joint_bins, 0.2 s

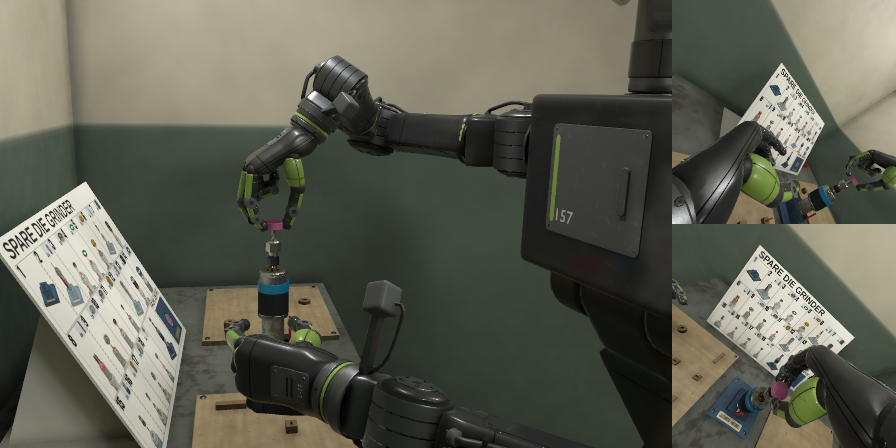R joints 89 68 -70 127 69 -89 62, 436 -265 228, -2 0 -100, 100 -9 -2, 20, tips 15 27 124, 23 63 125, 6 62 125, -10 40 59, -21 39 53. L joints 37 34 -52 97 123 -19 17, 499 -25 162, -18 -98 0, -98 18 0, 25, tips 15 -19 124, 15 -74 125, 7 -43 74, -10 -40 66, -21 -39 59. Torso joints 444. Base. Camera 651 617 415, -33 -92 -20, -94 33 2

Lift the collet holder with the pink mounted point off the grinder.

119 142 135 115 162 168 41 15 128 130 127 128 127 128 127 126 128 128 128 128 128 128 128 128 128 128 127 128 127 128 65 128 128 128 128 128 128 128 128 128 128 128 128 128 128 128 128 128 128 128
